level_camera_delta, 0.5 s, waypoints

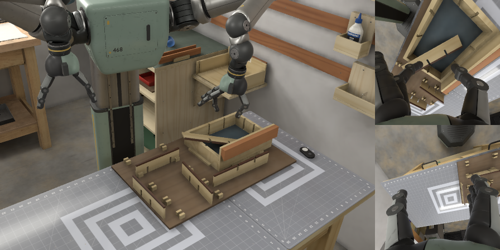R -332 590 1043, 0 100 0, 90 0 44, 126, tips 0 -75 145, 23 74 147, 0 74 147, -23 74 147. L 168 723 1230, -9 99 7, 93 11 -35, 58, tips 0 38 145, 23 -102 130, 0 -38 147, -23 -99 132. Base. Camera 890, 2 54 84, 100 -4 0

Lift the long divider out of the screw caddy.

R500500500t500500500i500500500m500500500 L469499492511389503502t500502500i500498498m500501500r500496496 B500500500
